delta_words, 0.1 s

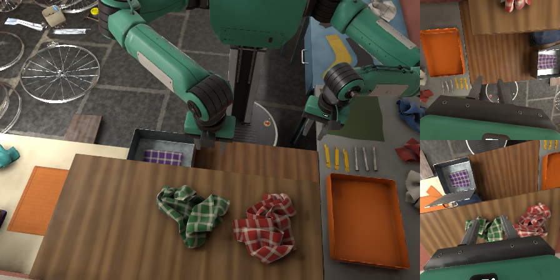R -5 677 341, 0 100 0, 99 0 -14, 50. L 306 777 433, -8 98 -15, -92 -2 38, 34. Base. Camera 1277, -1 88 47, 100 1 0

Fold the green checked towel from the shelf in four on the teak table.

R left 3 away 1 tipaway 0 L left 3 up 1 away 1 tipaway 0 B514526500
